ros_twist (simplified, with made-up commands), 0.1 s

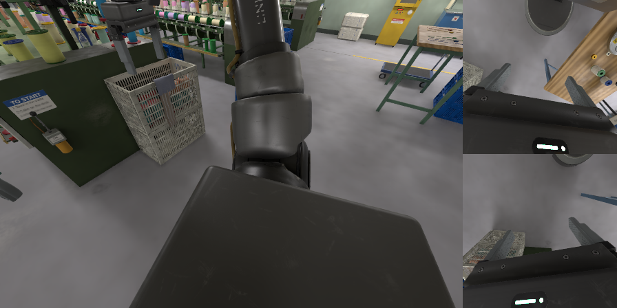R 448 -483 401, 0 0 -100, 0 100 0, 110. L 315 -35 418, 0 0 -100, 0 100 0, 110. Base. Head -72 46. Camera 76 -78 562, 22 -66 -72, -95 -31 0

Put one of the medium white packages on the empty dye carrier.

right_twist: {linear: {x: 0.000, y: 0.000, z: 0.000}, angular: {x: 0.00, y: 0.00, z: 0.00}}
right_gripper: {position: 0.110}
left_twist: {linear: {x: 0.000, y: 0.000, z: 0.000}, angular: {x: 0.00, y: 0.00, z: 0.00}}
left_gripper: {position: 0.110}
cmd_vel: {linear: {x: 0.003, y: 0.000}, angular: {z: 0.37}}
head: {pan: 0.00, tilt: 0.00}
